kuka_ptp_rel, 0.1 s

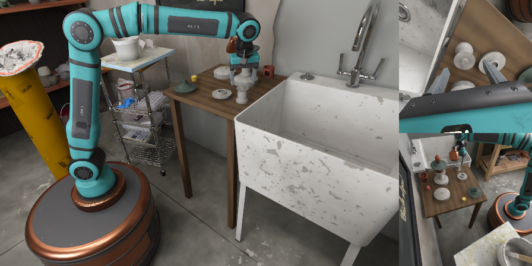R joints 35 14 85 10 79 -86, 696 -393 935, 11 13 -99, -76 65 0, 78. Camera -43 -983 1326, 52 64 -57, 74 -67 -7

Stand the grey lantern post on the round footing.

PTP_REL {A1 0.02, A2 0.17, A3 0.56, A4 0.05, A5 -0.63, A6 -0.41}
